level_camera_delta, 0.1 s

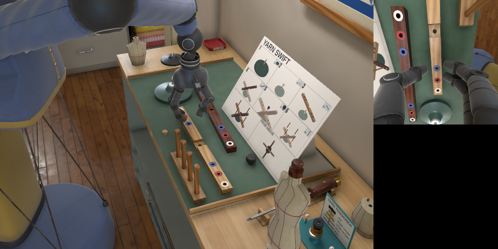R -2 773 1106, 0 100 0, -98 0 -22, 34, tips 0 -30 175, 15 27 177, -15 27 177. Camera 862, -1 60 80, 100 2 0

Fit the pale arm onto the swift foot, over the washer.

R508500477500492500510t500496502i500506501m500506501
